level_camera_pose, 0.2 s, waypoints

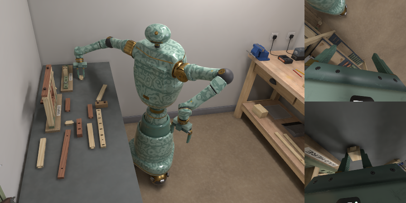R -531 1163 1863, 12 86 -49, 97 0 24, 31. L 249 1092 1124, 0 100 0, 76 0 -65, 110. Base. Camera 2021, 4 60 80, 100 -7 0
R367791716512586451597500524031 L562773531500600500576500435110 B500500500

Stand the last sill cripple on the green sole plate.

R368787716512587452597500524000
